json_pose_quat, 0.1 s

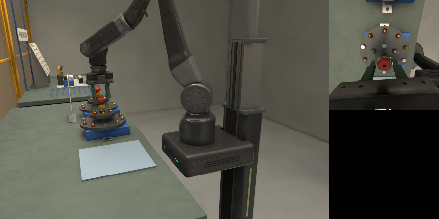R 395 -287 157, 0 1 -100, -99 -10 0, 47. Base. Camera 503 847 417, -33 -90 -27, -94 34 -2
{"arm": {"position": [0.395, -0.287, 0.157], "rotation": [0.003, -0.743, 0.670, 0.000], "gripper": 0.047}, "base": [0.000, 0.000, 0.000]}

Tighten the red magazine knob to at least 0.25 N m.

{"arm": {"position": [0.394, -0.288, 0.157], "rotation": [-0.001, -0.874, 0.486, 0.000]}}
